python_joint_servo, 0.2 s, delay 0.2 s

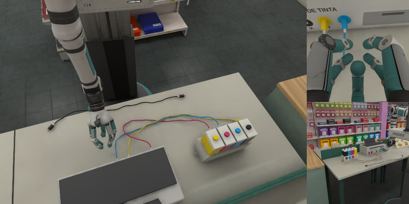R joints 13 71 112 -16 -50 143, 598 -70 85, 73 4 -69, -52 -62 -59, 29, tips 0 -28 146, 27 -9 146, 11 15 147, 12 -17 93, -17 -5 146. Torso joints 940. Camera 920 45 897, -51 13 -85, 19 98 4
arm.servo_j([0.228, 1.243, 1.955, -0.275, -0.872, 2.495])
arm.gripper.move(0.029)
arm.move_thumb(0.000, -0.028, 0.146)
arm.move_index(0.027, -0.009, 0.146)
arm.move_middle(0.011, 0.015, 0.147)
arm.move_ring(0.012, -0.017, 0.093)
arm.move_little(-0.017, -0.005, 0.146)
torso.move(0.940)

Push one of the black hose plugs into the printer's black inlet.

arm.servo_j([0.400, 1.234, 2.123, -0.257, -1.029, 2.441])
arm.gripper.move(0.030)
arm.move_ring(0.013, -0.017, 0.093)
